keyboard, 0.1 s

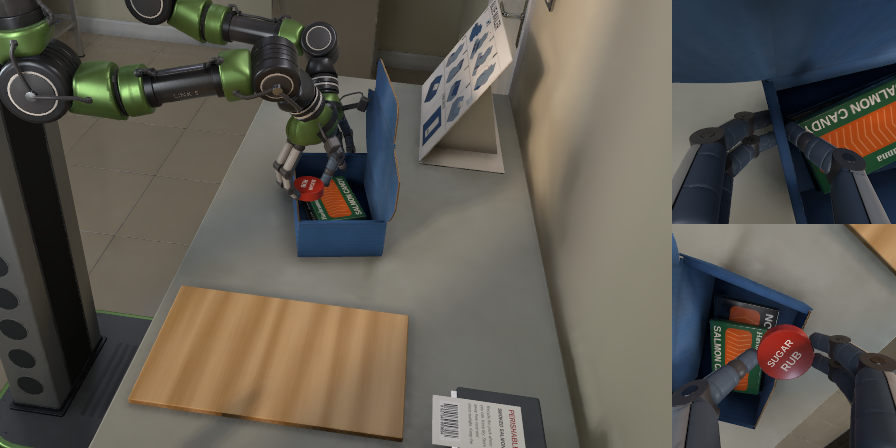R -5 628 979, 0 100 -1, -84 -1 -54, 48, tips 0 -33 145, 12 33 146, -12 33 147. L 61 696 1175, 33 94 -8, -22 -1 -98, 6, tips 0 8 145, 12 -18 146, -12 -12 145. Base. Camera 757, 4 59 81, 100 -7 0

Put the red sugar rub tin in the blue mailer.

R> d9 f4 w19 x15 L> d3 s1 e1 x6
